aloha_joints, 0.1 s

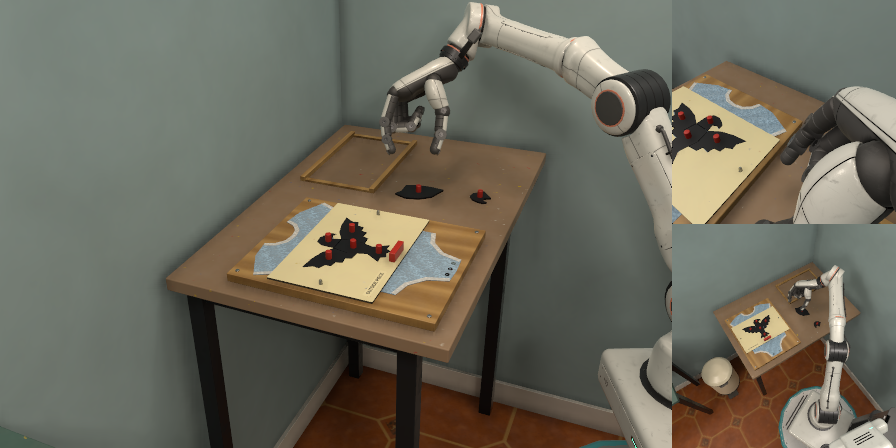R joints 61 34 55 10 109 -78, 519 -429 141, 4 51 -86, 99 -12 -2, 44, tips 21 21 177, 22 112 178, 9 62 105, -14 57 93, -30 56 84. Torso joints 301. Base. Camera 651 978 745, 2 -87 -49, -100 -1 -3
[1.062, 0.598, 0.952, 0.183, 1.906, -1.360, 0.33, 0.021, 0.021, 0.177, 0.022, 0.112, 0.178, 0.009, 0.062, 0.105, -0.014, 0.057, 0.093, -0.030, 0.056, 0.084, 0.301, 0.000, 0.000, 0.000]

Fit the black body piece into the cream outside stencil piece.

[1.084, 0.625, 0.903, 0.159, 1.938, -1.372, 0.32, 0.021, 0.021, 0.177, 0.022, 0.112, 0.178, 0.009, 0.062, 0.105, -0.014, 0.057, 0.093, -0.030, 0.055, 0.084, 0.301, 0.000, 0.000, 0.000]
